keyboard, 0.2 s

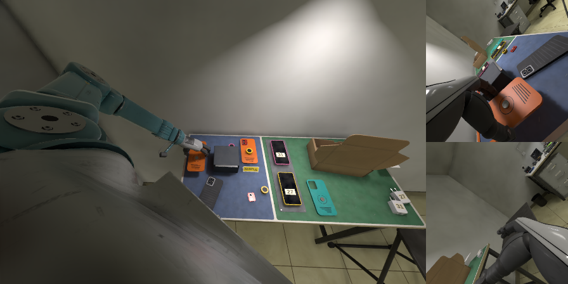R 497 624 -282, 12 -11 99, 99 11 -11, 96, tips 15 -12 123, 21 106 124, 4 106 125. L -76 660 439, 7 99 15, -100 7 4, 75, tips 15 -1 124, 21 -91 125, 4 -92 125. Base. Head 42 52. Camera 728, 0 79 61, 100 0 0

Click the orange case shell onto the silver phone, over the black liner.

L> d2 r13 s19 i3 e1 l1 x14
